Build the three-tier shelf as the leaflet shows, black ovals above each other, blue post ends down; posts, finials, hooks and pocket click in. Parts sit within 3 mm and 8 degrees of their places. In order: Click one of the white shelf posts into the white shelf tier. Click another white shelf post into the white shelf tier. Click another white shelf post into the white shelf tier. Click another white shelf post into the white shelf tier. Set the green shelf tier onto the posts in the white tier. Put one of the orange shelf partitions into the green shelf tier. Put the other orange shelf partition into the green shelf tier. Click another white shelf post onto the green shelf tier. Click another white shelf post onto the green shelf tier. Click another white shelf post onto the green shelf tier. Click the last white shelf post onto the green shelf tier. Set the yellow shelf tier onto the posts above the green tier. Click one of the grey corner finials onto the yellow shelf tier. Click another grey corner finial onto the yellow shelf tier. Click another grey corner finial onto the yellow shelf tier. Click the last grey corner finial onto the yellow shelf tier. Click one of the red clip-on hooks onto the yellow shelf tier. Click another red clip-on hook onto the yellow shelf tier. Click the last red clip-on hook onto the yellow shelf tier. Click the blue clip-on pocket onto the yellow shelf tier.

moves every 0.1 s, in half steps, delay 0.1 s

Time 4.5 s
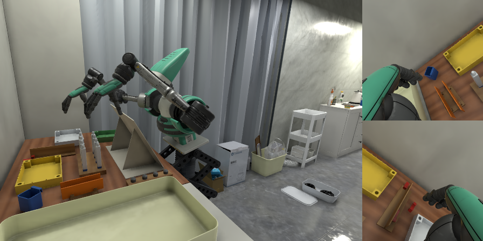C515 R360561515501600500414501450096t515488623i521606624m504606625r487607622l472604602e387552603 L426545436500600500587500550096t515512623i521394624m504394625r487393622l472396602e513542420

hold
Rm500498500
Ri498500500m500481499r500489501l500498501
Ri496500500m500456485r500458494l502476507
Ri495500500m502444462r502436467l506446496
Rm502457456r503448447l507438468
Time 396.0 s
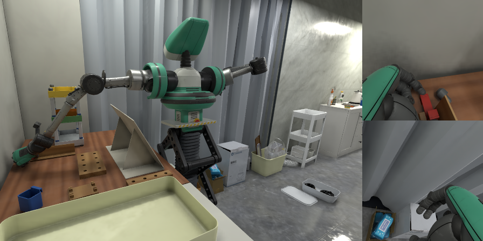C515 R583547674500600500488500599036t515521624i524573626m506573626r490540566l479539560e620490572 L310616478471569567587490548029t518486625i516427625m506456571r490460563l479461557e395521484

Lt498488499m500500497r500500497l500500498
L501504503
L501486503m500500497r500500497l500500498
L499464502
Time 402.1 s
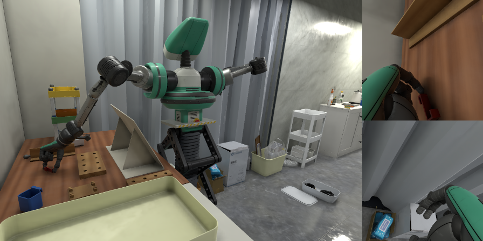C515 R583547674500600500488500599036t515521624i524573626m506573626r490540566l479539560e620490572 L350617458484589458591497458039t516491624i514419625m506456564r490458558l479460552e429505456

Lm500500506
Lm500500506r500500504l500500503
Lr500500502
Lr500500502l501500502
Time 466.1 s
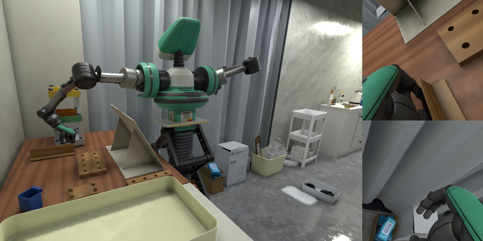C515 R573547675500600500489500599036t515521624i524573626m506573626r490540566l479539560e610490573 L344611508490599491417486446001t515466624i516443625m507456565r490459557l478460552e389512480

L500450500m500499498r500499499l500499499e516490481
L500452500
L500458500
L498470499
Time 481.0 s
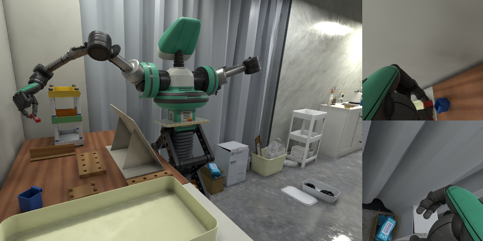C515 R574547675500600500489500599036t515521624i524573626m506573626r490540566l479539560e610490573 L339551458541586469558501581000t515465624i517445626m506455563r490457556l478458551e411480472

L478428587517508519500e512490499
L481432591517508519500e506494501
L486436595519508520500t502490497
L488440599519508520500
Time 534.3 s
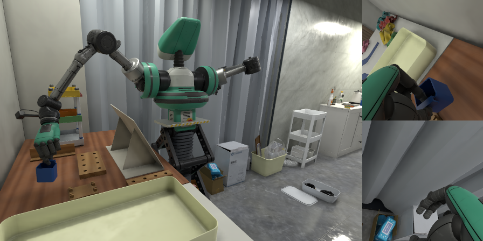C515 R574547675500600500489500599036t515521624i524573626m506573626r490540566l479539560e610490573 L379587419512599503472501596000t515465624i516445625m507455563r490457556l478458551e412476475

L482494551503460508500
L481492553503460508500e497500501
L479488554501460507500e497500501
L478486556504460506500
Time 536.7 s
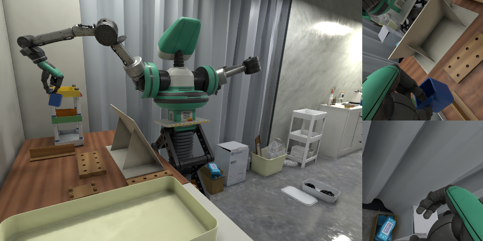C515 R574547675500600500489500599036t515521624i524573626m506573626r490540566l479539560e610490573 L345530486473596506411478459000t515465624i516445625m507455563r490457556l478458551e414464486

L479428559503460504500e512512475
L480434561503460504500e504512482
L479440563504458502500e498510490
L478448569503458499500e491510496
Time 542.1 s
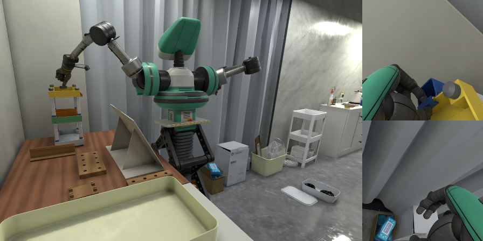C515 R574547675500600500489500599036t515521624i524573626m506573626r490540566l479539560e610490573 L309534576465594497555518418000t515464624i516445625m507455563r490457556l478458551e400462512

L507526499t507466483i507536479m500500499
L504526500i508537478r500500499
L503526499t508468484i508537479l501500499
Lt506468483i508537478
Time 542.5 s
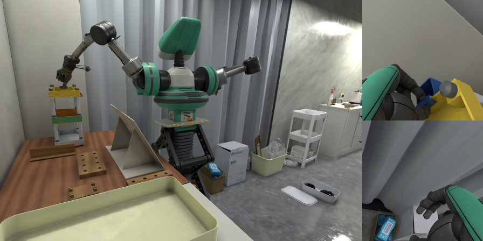C515 R574547675500600500489500599036t515521624i524573626m506573626r490540566l479539560e610490573 L309534576464593498555519419000t513461623i516444626m507455563r490457557l478458552e401462512

hold
hold
hold
L500512500
L497500501
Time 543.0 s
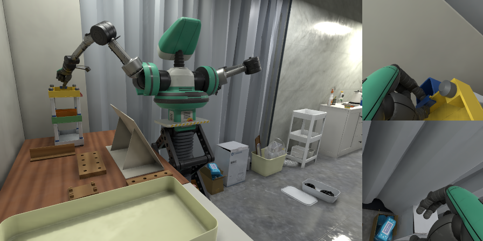C515 R574547675500600500489500599036t515521624i524573626m506573626r490540566l479539560e610490573 L309535576464593498555519419000t512461623i516443626m507455563r490457556l478458551e401462512

L495492502
L495486502
L496486500
hold
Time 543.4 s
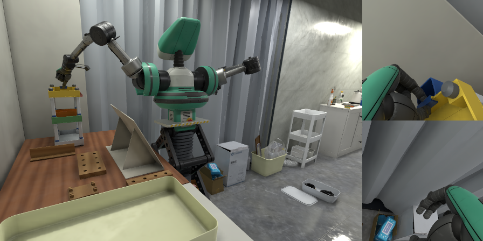C515 R573547675500600500489500599036t515521624i524573626m506573626r490540566l479539560e610490573 L309534576466594497555517418000t514462623i516444626m507455563r490457556l478458551e401462512

hold
hold
hold
L500504500t506462478i509540474
L502508501t504470485i506532482
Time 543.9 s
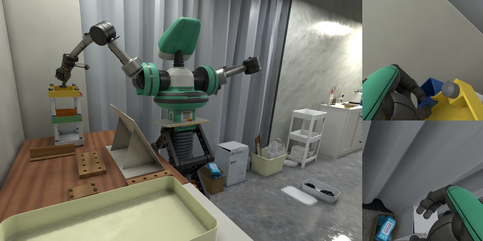C515 R574547675500600500489500599036t515521624i524573626m506573626r490540566l479539560e610490573 L308533576466594497555518418000t514462623i516444626m507455563r490457556l478458551e401462511

Lt501489497i502512496
L500502500t500501500i500499500
Lt500501500
Lt500501499i499498499
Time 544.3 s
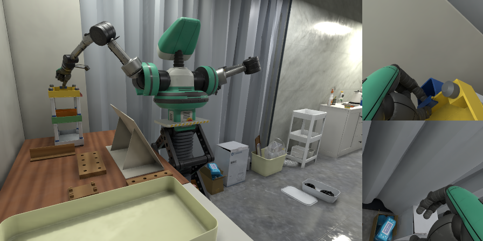C515 R573547675500600500489500599036t515521624i524573626m506573626r490540566l479539560e610490573 L308534576466594497555518418000t514464624i516443626m507455563r490457556l478458551e400462512

Lt500502499i499498499
Lt500505500i499494500m500500502r500501501l500501501
Lt501510501i499490500r500501502
Lt501507501i499492500m500501507r500502506l501502505
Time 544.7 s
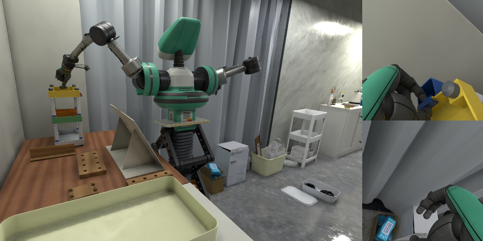C515 R573547675500600500489500599036t515521624i524573626m506573626r490540566l479539560e610490573 L308534576466594497555518418004t514466623i516440625m507455563r490457556l478458551e400462512

Li500496500m500501504r500501504l500501504
Lm499501507r500503505l501501506
Li500501500m499500505r500502503l500501504
Lm499500505r500501503l501501504
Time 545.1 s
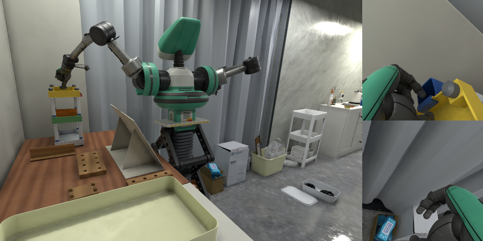C515 R574547675500600500489500599036t515521624i524573626m506573626r490540566l479539560e610490573 L308534576466594497555518418014t515473624i515432626m507457569r490459561l478460556e400462512

Lm500500502r500500502l500500502
Lm500500502
Lr500499501
Lr500499501
Lr500499501
L500486500
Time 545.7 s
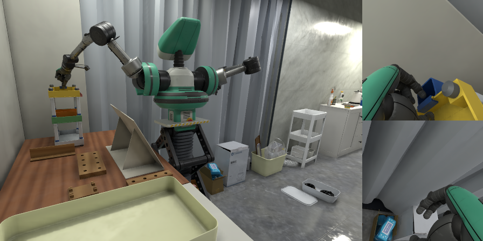C515 R574547675500600500489500599036t515521624i524573626m506573626r490540566l479539560e610490573 L308534576466594497555518418014t515474624i515432626m506457574r490460565l478461559e400462512

L500462500
L506436501500504500500e513494477
L520422501500512500500
L538418498500522500500
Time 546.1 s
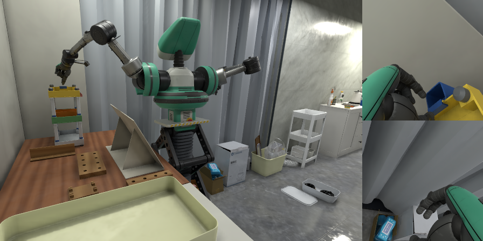C515 R573547675500600500489500599036t515521624i524573626m506573626r490540566l479539560e610490573 L309525576465594498553518417014t515474624i515432626m506457574r490460566l478461559e402461510

L555424497500532500500
L572436497501536498500e517524422
L587450495501538498500e517532417
L597464491500538500500e521534419
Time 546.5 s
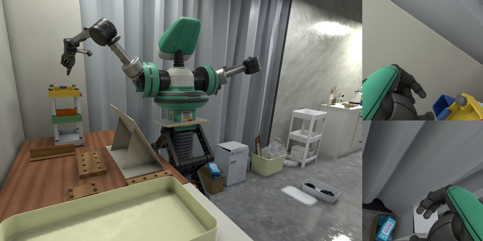C515 R574548675500600500489500599036t515521624i524573626m506573626r490540566l479539560e610490573 L321511576466594505535518408014t515474624i515432626m506457574r490460566l478461559e406463497

L605476488500536500500e520542421
L607486489499534497500e520542430
L607488489499534497500e522540440
L591490490499528497500e513542451
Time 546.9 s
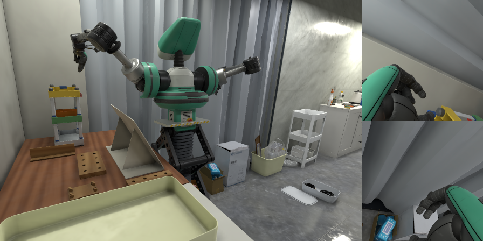C515 R574547675500600500489500599036t515521624i524573626m506573626r490540566l479539560e610490573 L342506574467594513511518402014t515474624i515432626m506457574r490460566l479461559e411471481

L570494493499522497500e505538462
L541498497499514497500e499524479
L518500500
hold
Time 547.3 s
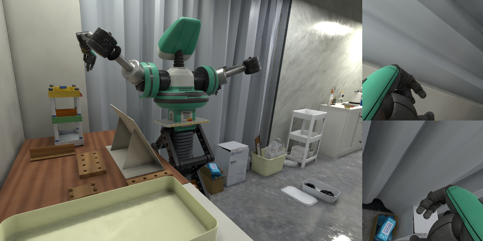C515 R574547675500600500489500599036t515521624i524573626m506573626r490540566l479539560e610490573 L355505573470594517498518402014t515474624i515432626m506457574r490460566l479461559e413477473

hold
hold
hold
hold
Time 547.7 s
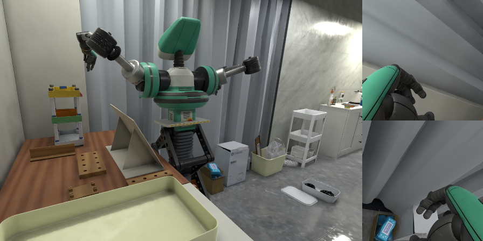C515 R574547675500600500489500599036t515521624i524573626m506573626r490540566l479539560e610490573 L355505573470594517498517402014t515474624i515432626m506457574r490460566l479461559e413477473

hold
hold
hold
hold
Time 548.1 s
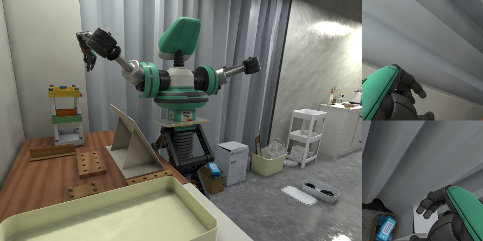C515 R574547675500600500489500599036t515521624i524573626m506573626r490540566l479539560e610490573 L355505573470594517498517402014t515474624i515432626m506457574r490460566l479461559e413477473

hold
hold
hold
hold
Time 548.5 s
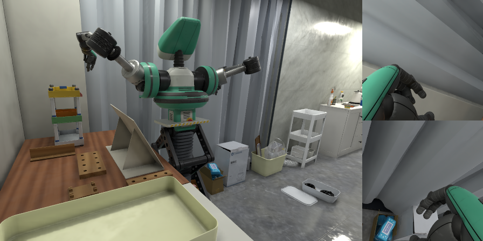C515 R574547675500600500489500599036t515521624i524573626m506573626r490540566l479539560e610490573 L355505573470594517498517402014t515474624i515432626m506457574r490460566l479461559e413477473

done
